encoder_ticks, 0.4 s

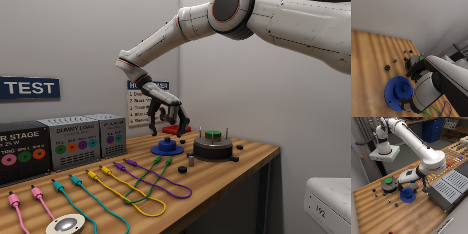R joints 40 58 48 -70 131 95, 485 -478 875, 0 0 -100, -100 4 0, 75, tips 21 18 177, 34 114 178, 9 115 178, -14 58 85, -32 58 77. Torso joints 465. Base. Camera 422 260 1038, 4 -99 -14, -100 -4 0
2498,2704,2596,1253,3544,3132,75,21,18,177,34,114,178,9,115,178,-14,58,85,-32,58,77,465,0,0,2048

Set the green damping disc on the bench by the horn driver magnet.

2498,2702,2594,1246,3552,3124,75,21,18,177,34,115,178,9,114,178,-14,58,90,-31,56,84,465,0,0,2048
